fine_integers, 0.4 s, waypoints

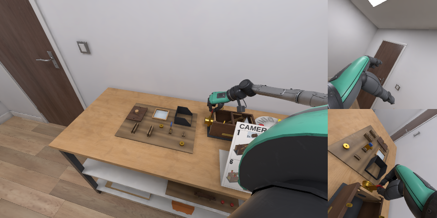R 442 -562 152, 20 -17 -96, 73 68 4, 0, tips 15 36 124, 16 53 126, 6 45 64, -10 42 58, -22 41 52. L 381 459 682, 69 -71 -15, -69 -58 -44, 96, tips 15 12 123, 21 -106 124, 4 -106 125, -13 -107 122, -28 -104 102. Base. Head -30 41. Camera 76 -42 667, 65 -37 -66, -50 -87 0
44205,-56189,15248,11601,26403,-1024,0,1528,3625,12439,1639,5258,12588,639,4465,6423,-1042,4226,5758,-2173,4097,5201,38097,45918,68155,18023,-13065,18874,9600,1503,1197,12309,2111,-10565,12424,395,-10618,12530,-1256,-10691,12154,-2814,-10437,10222,0,0,0,-5195,7171

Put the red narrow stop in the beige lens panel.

44053,-56005,14560,11546,26307,-1135,0,1616,4528,12149,1776,4610,12337,640,4420,6448,-1060,4248,5755,-2123,4059,5224,38037,45932,68157,18065,-13071,18860,9600,1502,1195,12310,2112,-10562,12425,395,-10616,12531,-1257,-10692,12153,-2814,-10435,10223,14,11,-2,-5171,7148
